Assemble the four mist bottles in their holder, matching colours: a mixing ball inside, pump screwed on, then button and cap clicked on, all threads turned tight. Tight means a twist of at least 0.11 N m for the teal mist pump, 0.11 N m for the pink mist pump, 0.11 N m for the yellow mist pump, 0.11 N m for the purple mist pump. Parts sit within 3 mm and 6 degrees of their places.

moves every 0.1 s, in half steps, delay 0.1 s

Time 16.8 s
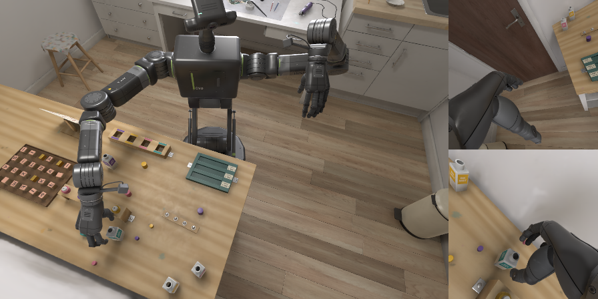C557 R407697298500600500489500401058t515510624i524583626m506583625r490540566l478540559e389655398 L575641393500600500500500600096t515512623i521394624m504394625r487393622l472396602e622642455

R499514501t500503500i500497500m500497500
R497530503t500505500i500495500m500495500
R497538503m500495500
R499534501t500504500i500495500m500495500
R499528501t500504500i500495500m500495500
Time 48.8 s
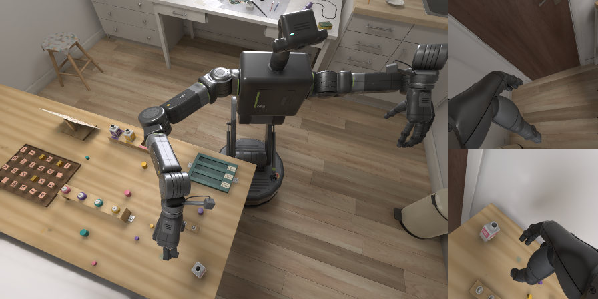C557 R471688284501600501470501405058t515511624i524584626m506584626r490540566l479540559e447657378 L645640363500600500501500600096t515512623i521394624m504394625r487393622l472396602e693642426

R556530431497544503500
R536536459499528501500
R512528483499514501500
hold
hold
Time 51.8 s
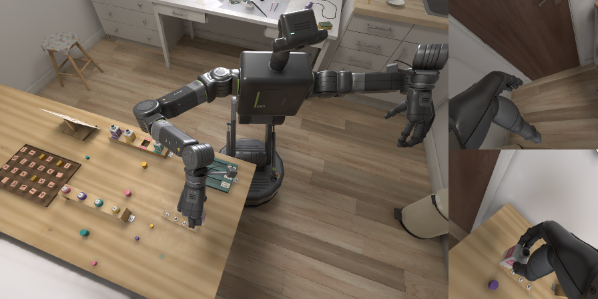C557 R485682310500600499484499401029t515523624i524567626m506567626r490541558l479541553e436655390 L645640364500600500501500600096t515512623i521394624m504394625r487393622l472396602e693642426

R501452630501456499500
R502476605501464499500r500501499
R502502569501476499500
R502516534503488500500
hold
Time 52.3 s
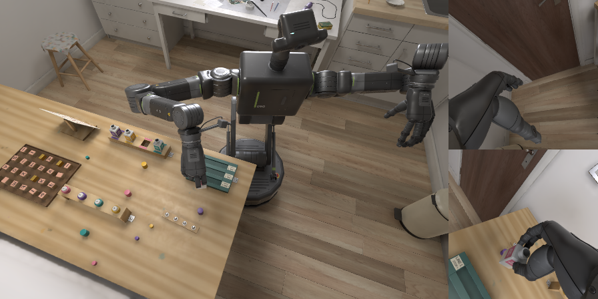C557 R485674336500600499514499401029t515523624i524567626m506567626r490542556l478542551e425654410 L645640364500600500501500600096t515512623i521394624m504394625r487393622l472396602e693642426

hold
R500498500
hold
B500499498
B500497490
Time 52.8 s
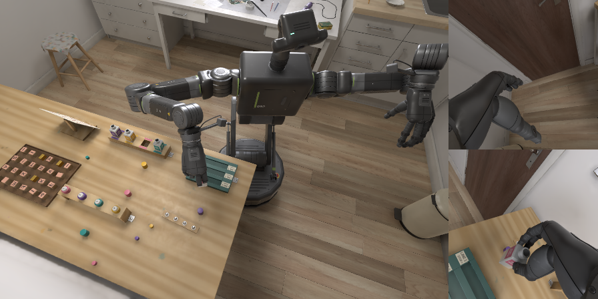C557 R485676339500600500517500401029t515523624i524567626m506567626r490542556l478542551e425654411 L645640364500600500501500600096t515512623i521394624m504394625r487393622l472396602e693642426

B499492477
Rt500518496m500491497r499501500 B498487461
B498482448
B497479438
B497477431
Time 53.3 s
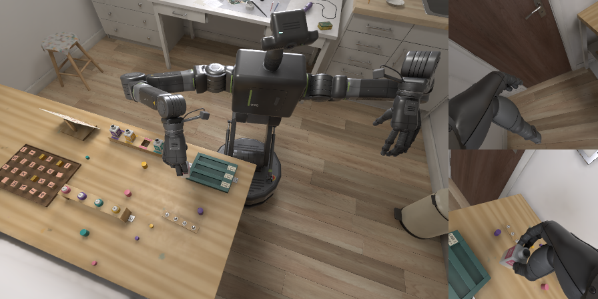C557 R469676348500600500507500400029t514523624i524567626m506567626r490542556l478542551e416654426 L630640356500600500511500599096t515512623i521394624m504394625r487393622l472396602e684642412

B496476427
B496475426
B496476428
B497478435
B497481443
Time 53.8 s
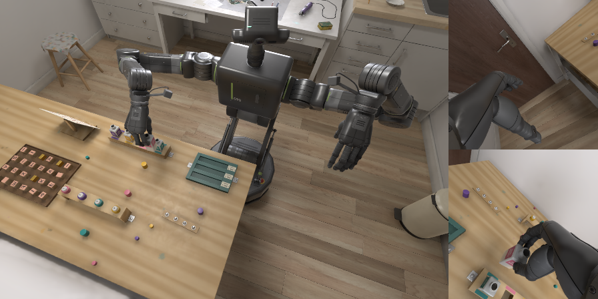C557 R432676377500600500480500402029t514523624i524567626m506567626r490543556l478542551e402654467 L589640343500600500537500593096t515512623i521394624m504394625r487393622l472396602e657642383

B498485455
B499490469
B500495484
hold
hold
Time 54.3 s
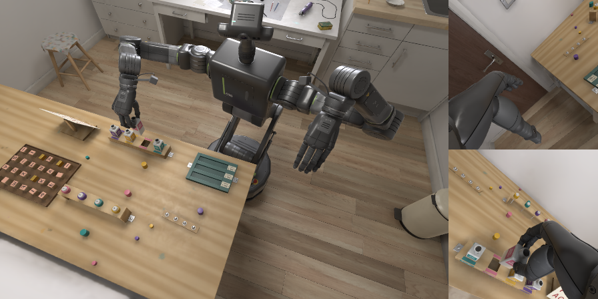C557 R415676398500600500466500406029t514523624i524567626m506567626r490543556l478542551e399654491 L566640341500600500550500586096t515512623i521394624m504394625r487393622l472396602e639642371

hold
hold
hold
R497520503
R496544504
